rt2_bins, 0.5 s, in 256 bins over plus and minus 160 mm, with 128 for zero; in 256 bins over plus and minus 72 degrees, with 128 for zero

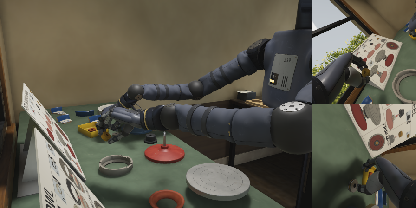R 721 -315 36, 13 -43 -89, 96 29 0, 50, tips 15 15 124, 24 79 125, 6 79 125, -10 40 66, -22 39 60. L 703 55 152, 65 -17 -74, -64 40 -65, 22, tips 15 -27 124, 24 -64 125, 6 -64 126, -10 -43 56, -22 -42 51. Base. Camera 644 800 434, -12 -96 -24, -99 12 0

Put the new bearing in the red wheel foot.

0 130 138 117 128 128 129 124 128 128 128 128 128 128 128 128 128 128 128 128 128 128 128 128 128 128 128 128 128 237 128 128 128 128 128 128 128 128 128 128 128 128 128 128 128 128 128 128
